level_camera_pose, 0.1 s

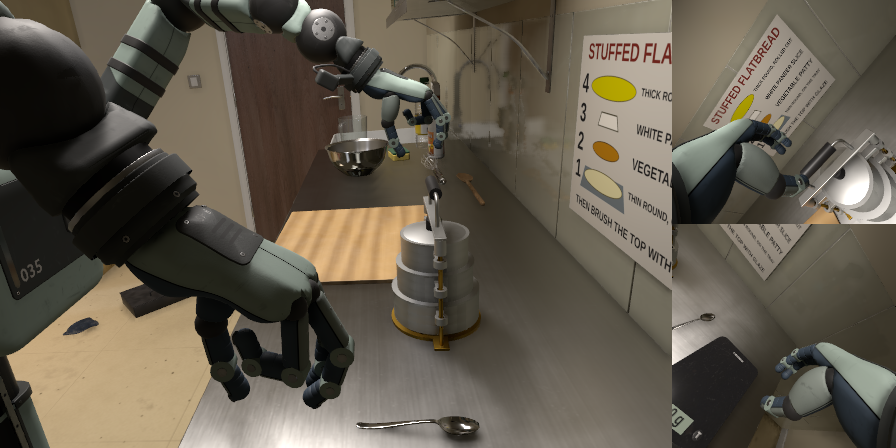R -53 185 238, 0 100 0, 100 0 -9, 34, tips 12 16 105, 20 62 105, 6 63 105, -8 34 55. L 106 140 680, 18 98 -1, -98 18 9, 40, tips 12 -13 104, 20 -65 105, 5 -65 105, -8 -34 55. Base. Camera 418, -3 35 94, 100 9 0
R487546310500600500600500491034t500500500i500500500m500500500r500500500 L527535420518598499402518509040t500500500i500500500m500500500r500500500 B500500500

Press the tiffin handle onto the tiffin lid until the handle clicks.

R487546310500600500600500491033i500501500 L520529424518598499402518509041i500499500m500499500
